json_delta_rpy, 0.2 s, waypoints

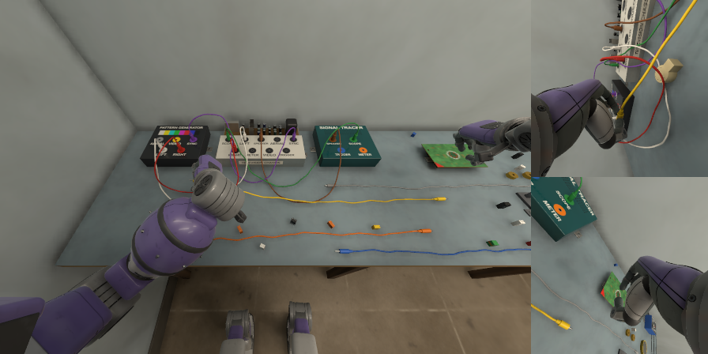R 484 -557 956, 0 -47 -88, 100 0 0, 8, tips 18 31 106, 18 63 108, 7 44 74, -10 40 66. L 427 196 910, 13 73 -67, -98 18 0, 2, tips 17 -34 107, 19 -57 108, 6 -45 64, -10 -43 56. Base. Head 0 55. Camera 150 1 1325, 57 0 -82, 0 -100 0

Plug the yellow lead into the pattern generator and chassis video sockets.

{"right": {"position": {"x": 0.1, "y": -0.8, "z": -0.5}, "rotation": {"roll": 0.1, "pitch": 0.0, "yaw": 0.0}, "thumb": {"thumb_x": 0.0, "thumb_y": 0.0, "thumb_z": -0.1}, "index": {"index_x": 0.0, "index_y": 0.5, "index_z": -0.1}, "middle": {"middle_x": 0.0, "middle_y": 0.1, "middle_z": 0.0}, "ring": {"ring_x": 0.0, "ring_y": 0.1, "ring_z": -0.7}}, "left": {"position": {"x": -0.1, "y": -0.9, "z": 0.3}, "rotation": {"roll": 0.1, "pitch": 0.0, "yaw": 0.0}, "grip": 0.00, "thumb": {"thumb_x": 0.3, "thumb_y": -5.0, "thumb_z": -2.6}, "index": {"index_x": 0.7, "index_y": 4.1, "index_z": -2.1}, "middle": {"middle_x": 0.0, "middle_y": 0.0, "middle_z": -0.4}, "ring": {"ring_x": 0.0, "ring_y": 0.6, "ring_z": 0.2}}, "base": {"forward": 1.0, "left": 10.2, "turn_left": 0.0}}
